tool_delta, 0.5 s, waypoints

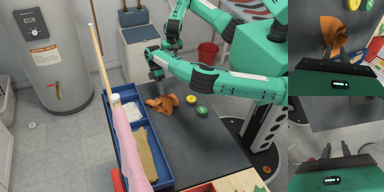R 118 815 1090, -3 100 -1, -96 -4 -29, 36. L 50 857 864, 17 81 -55, 23 -58 -78, 29. Base. Camera 923, -3 71 70, 100 5 0

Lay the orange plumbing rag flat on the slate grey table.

R500500500 L499499528 B500500500
